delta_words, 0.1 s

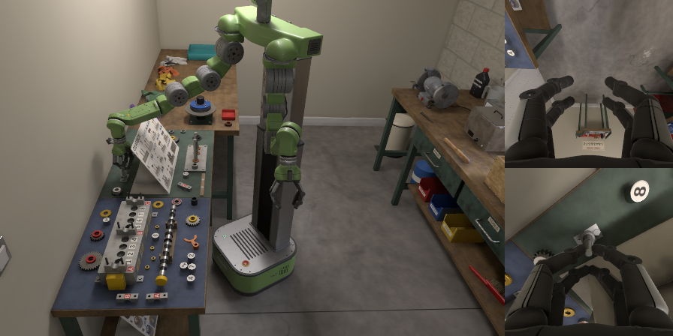R -589 1139 1559, 0 100 0, 45 0 89, 6, tips 18 -11 146, 18 11 146, -18 5 145, -18 -5 145. L 168 908 1049, 4 93 -37, 100 0 8, 46, tips 19 31 146, 18 -31 146, -18 -31 146, -18 31 146. Base. Camera 2023, 3 58 81, 100 -5 0

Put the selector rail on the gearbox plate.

R up 11 tipaway 0 close 6t500517492i500476488m500479488r500521488 L right 0 tipaway 0 open 1t500500500i500500500m500500500r500500500 B500500500
